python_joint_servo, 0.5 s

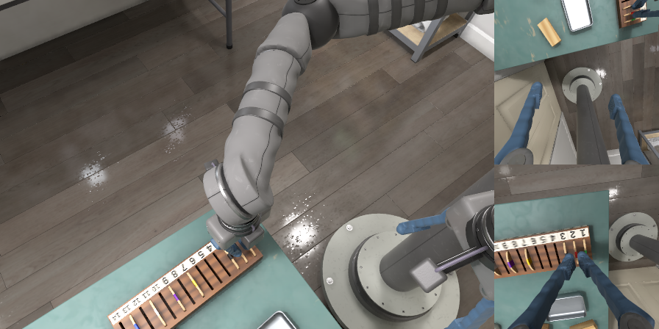R joints 72 26 -80 78 109 -108 161, 601 -139 70, -1 0 -100, -97 -24 1, 6. L joints 108 29 -95 117 -107 104 -138, 412 61 272, 0 0 -100, -20 -98 0, 124. Camera 694 58 774, -22 -44 -87, -91 41 3
right.servo_j([1.258, 0.457, -1.391, 1.355, 1.898, -1.882, 2.804])
right.gripper.move(0.006)
left.servo_j([1.882, 0.504, -1.666, 2.034, -1.870, 1.814, -2.404])
left.gripper.move(0.124)

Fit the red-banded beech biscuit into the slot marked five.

right.servo_j([1.242, 0.451, -1.392, 1.341, 1.872, -1.863, 2.793])
right.gripper.move(0.008)
